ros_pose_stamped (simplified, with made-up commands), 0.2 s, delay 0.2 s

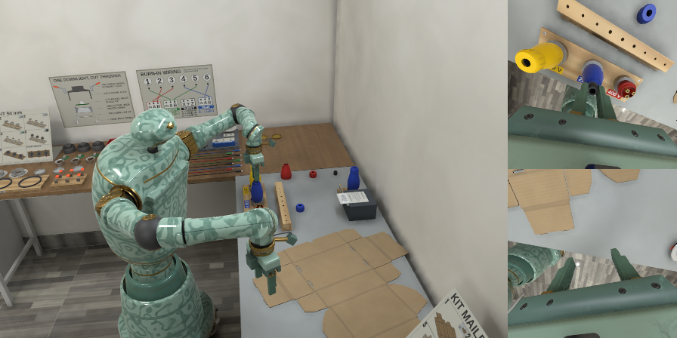R 639 -320 181, 1 1 -100, 73 -68 0, 66. L 409 276 151, -1 0 -100, 58 -82 0, 17. Base. Camera 941 -1133 1045, -31 81 -49, 94 32 -6
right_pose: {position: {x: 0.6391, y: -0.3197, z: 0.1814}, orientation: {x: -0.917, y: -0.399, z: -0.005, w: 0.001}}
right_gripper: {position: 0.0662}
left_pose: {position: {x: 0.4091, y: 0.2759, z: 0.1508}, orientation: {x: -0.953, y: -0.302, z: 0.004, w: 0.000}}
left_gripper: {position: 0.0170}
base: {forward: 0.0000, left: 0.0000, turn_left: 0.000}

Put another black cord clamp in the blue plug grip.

right_pose: {position: {x: 0.6393, y: -0.3199, z: 0.1811}, orientation: {x: -0.917, y: -0.399, z: -0.005, w: 0.001}}
left_pose: {position: {x: 0.4084, y: 0.2756, z: 0.1418}, orientation: {x: -0.954, y: -0.301, z: 0.004, w: 0.000}}
left_gripper: {position: 0.0000}
base: {forward: -0.0001, left: 0.0000, turn_left: 0.000}
